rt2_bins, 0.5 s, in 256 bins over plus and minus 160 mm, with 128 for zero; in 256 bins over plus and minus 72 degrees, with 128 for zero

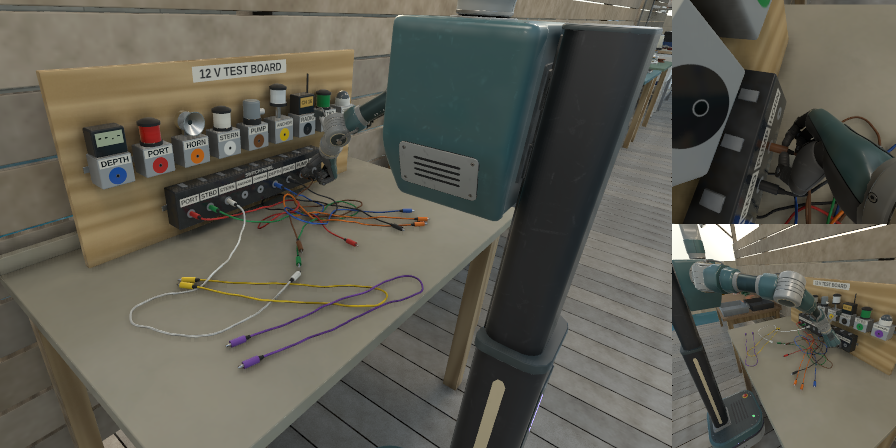R 654 -357 67, 60 39 -70, -3 -86 -51, 2, tips 16 35 106, 18 58 109, 7 45 62, -10 43 56, -22 42 51. Base. Camera -169 574 557, 53 -71 -46, -78 -62 5

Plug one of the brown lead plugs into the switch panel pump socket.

0 128 128 128 128 128 128 220 129 120 129 127 133 127 128 127 133 128 127 131 128 127 132 128 128 128
